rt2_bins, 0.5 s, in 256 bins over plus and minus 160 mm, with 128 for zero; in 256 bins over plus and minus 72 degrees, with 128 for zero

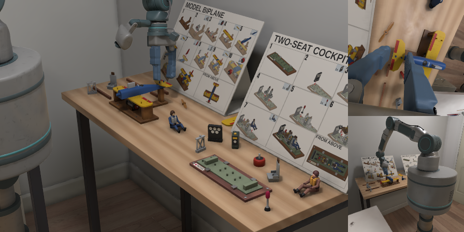R 598 -81 98, -23 -16 -96, -95 28 18, 38. Base. Camera -704 -1334 726, 68 62 -39, 66 -75 -4

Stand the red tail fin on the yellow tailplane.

0 125 156 136 126 123 149 204 128 128 128
